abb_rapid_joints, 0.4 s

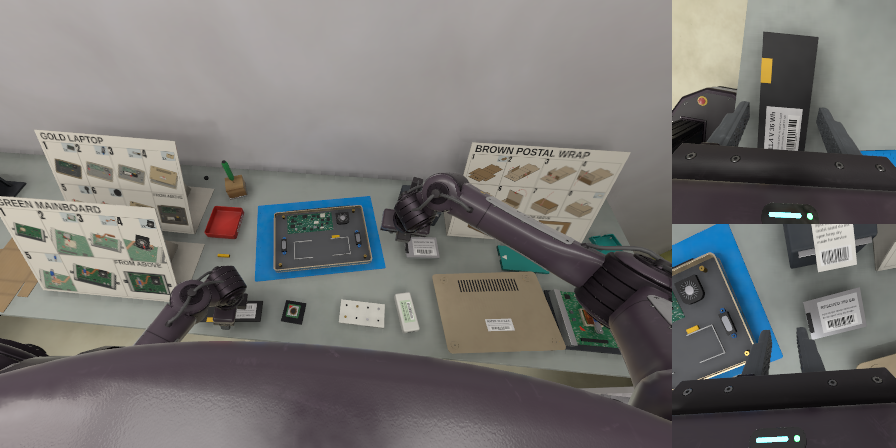R joints 49 33 -71 85 -61 -47 -53, 531 -130 139, 34 -3 -94, -10 -100 0, 28. L joints -22 26 -8 101 -29 -78 -39, 297 316 33, -3 28 -96, 99 10 0, 76. Torso joints 917. Base. Camera 123 7 813, 52 5 -85, 9 -100 0
T_ROB_R: MoveAbsJ [48.6,32.6,-71.5,85.2,-60.8,-47.0,-53.1], vmax, fine, tool0;
T_ROB_R: g_MoveTo 27.7;
T_ROB_L: MoveAbsJ [-22.4,26.1,-8.0,100.9,-29.2,-78.3,-38.7], vmax, fine, tool0;
T_ROB_L: g_MoveTo 75.9;
Set_torso [916.7];
Set_base [0.0,0.0,0.0];

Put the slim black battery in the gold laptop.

T_ROB_L: MoveAbsJ [-22.3,25.9,-7.8,100.7,-29.3,-78.4,-38.8], vmax, fine, tool0;
T_ROB_L: g_MoveTo 45.3;
